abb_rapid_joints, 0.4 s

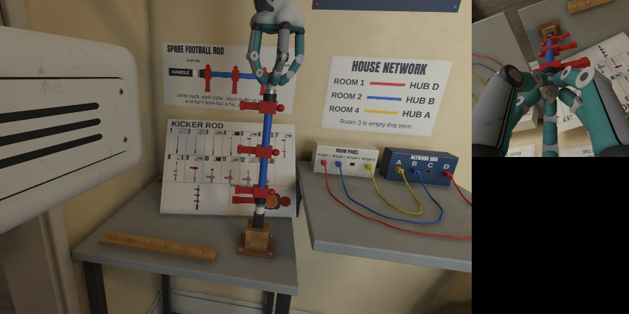R joints 14 21 102 0 57 -41, 570 -130 414, 0 0 -100, 89 45 0, 21, tips 0 -19 146, 18 -5 146, 11 15 146, -11 15 146, -19 -6 146. Torso joints 813. Base. Camera 15 -215 422, 92 25 -31, 28 -96 5
MoveAbsJ [14.4,21.5,101.5,0.1,57.1,-41.2], vmax, fine, tool0;
g_MoveTo 21.3;
Set_thumb [0.0,-19.3,146.2];
Set_index [17.9,-5.5,145.9];
Set_middle [10.6,14.8,146.5];
Set_ring [-11.0,14.8,146.2];
Set_little [-18.8,-6.0,146.0];
Set_torso [812.9];
Set_base [0.0,0.0,0.0];

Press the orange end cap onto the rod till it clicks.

MoveAbsJ [14.3,21.2,101.3,0.1,57.6,-41.1], vmax, fine, tool0;
g_MoveTo 34.6;
Set_thumb [0.0,-24.9,146.2];
Set_index [24.2,-8.2,146.0];
Set_middle [15.3,21.2,146.3];
Set_ring [-15.5,20.7,146.2];
Set_little [-23.8,-7.4,146.8];
Set_base [-0.1,0.0,0.0];
